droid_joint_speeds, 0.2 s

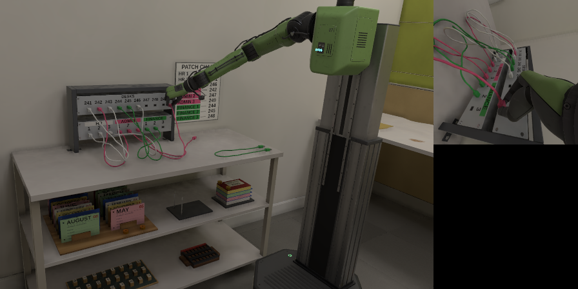R joints -26 70 76 -32 41, 357 -726 972, -10 -70 -71, 98 -19 6, 4, tips 17 32 124, 16 56 127, 7 45 62, -10 43 56. Torso joints 837. Base. Camera 1286 894 1352, -58 -76 -30, -80 59 7

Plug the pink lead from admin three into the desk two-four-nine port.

[0.18, -0.11, -0.39, 0.61, -0.29, 1.00, 0.000, 0.000, 0.000, 0.000, 0.000, 0.000, 0.000, 0.000, 0.000, 0.000, 0.000, 0.000, 0.000, 0.000, 0.000, 0.00]
